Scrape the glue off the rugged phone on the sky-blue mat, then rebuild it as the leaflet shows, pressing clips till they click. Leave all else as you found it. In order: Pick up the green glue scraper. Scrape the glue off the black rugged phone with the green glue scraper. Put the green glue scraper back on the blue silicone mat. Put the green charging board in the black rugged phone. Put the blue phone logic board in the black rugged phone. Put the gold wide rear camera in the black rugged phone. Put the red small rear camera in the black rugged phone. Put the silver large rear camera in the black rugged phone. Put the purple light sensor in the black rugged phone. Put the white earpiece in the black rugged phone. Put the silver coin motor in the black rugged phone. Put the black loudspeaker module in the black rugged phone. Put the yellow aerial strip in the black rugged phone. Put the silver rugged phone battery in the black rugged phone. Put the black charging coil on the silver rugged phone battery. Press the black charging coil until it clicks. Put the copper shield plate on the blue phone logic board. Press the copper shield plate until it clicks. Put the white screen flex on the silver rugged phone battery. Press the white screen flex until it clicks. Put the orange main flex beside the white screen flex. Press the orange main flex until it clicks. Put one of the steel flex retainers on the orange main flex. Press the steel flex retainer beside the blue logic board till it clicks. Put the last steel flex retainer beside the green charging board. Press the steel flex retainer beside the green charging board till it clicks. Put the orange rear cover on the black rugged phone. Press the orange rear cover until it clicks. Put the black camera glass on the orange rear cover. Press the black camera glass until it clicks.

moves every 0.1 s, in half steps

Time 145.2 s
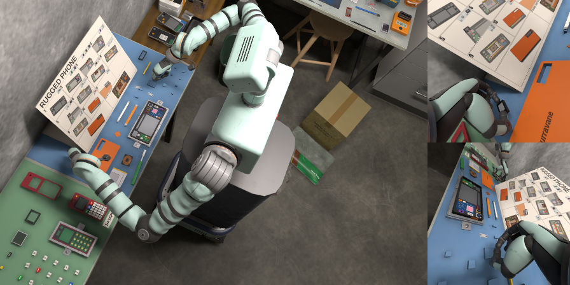C567 R506860461499600500411499455000t515532589i516546591m505536560e586805513 L434867371500600500569500428010t514477591i515445592m505464558e502827303

Rt504523483i505480482m500500497 L574482470497540497500
Rt504522482i505481482 L590492511496548495500
Rt504518486i505484486m500500497 L592498545494558496500e487482490
Rt503514489i504487489 L585498566494566496500
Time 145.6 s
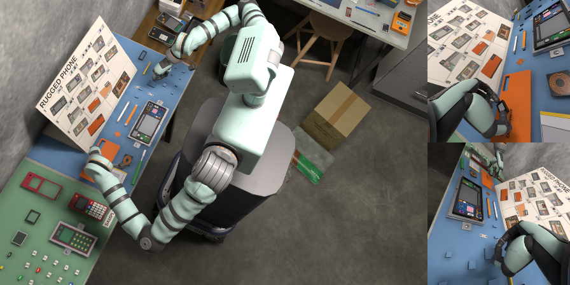C567 R506860461499600500411499455000t514536588i516544590m506536557e586805513 L454865373501600495534495406010t514477591i514445592m505464557e504823294

R500498500t502510493i503490493m500500497 L578498575494570496500
Rt501506496i501494496 L575498579492570497500
Rt501501498i502498498m500500498 L576496580493564499500
Rt500496501i500503501m500500498 L576496580495556498500
